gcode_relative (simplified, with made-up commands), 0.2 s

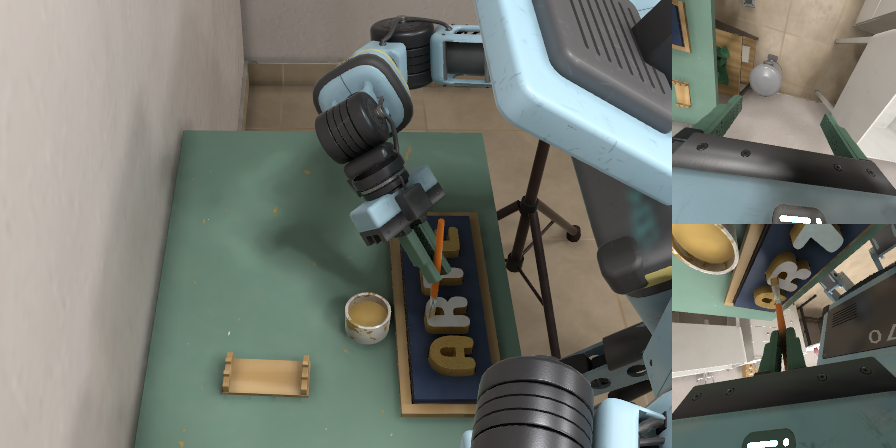R 366 10 131, -51 51 -69, -72 -70 2, 9. L 395 477 330, 0 0 -100, 0 100 0, 110. Base. Camera 525 749 1016, -3 -68 -73, -100 2 2

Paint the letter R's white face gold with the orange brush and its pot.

T1 G91 G1 X1.1 Y-2.2 Z0.0 A0.0 B0.0 C0.0 S0.0
